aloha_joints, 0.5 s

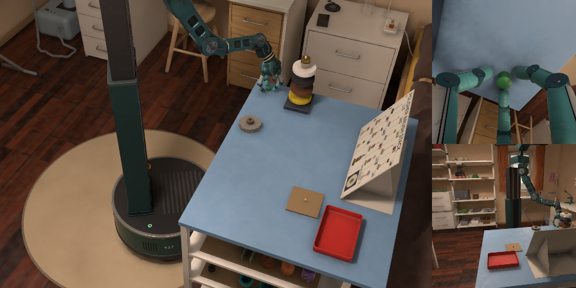R joints -23 21 59 -37 -59 -114, 518 123 17, 0 0 -100, -87 50 0, 39, tips 0 -28 152, 24 14 153, -24 14 152. Torso joints 763. Base. Camera 2 -1736 1545, 10 70 -70, 99 -14 1
[-0.396, 0.372, 1.022, -0.638, -1.022, -1.985, 0.27, 0.000, -0.028, 0.152, 0.024, 0.014, 0.153, -0.024, 0.014, 0.152, 0.763, 0.000, 0.000, 0.000]

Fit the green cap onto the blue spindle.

[-0.396, 0.371, 1.022, -0.638, -1.023, -1.985, 0.11, 0.000, -0.018, 0.152, 0.017, 0.010, 0.152, -0.017, 0.010, 0.152, 0.763, 0.000, 0.000, 0.000]
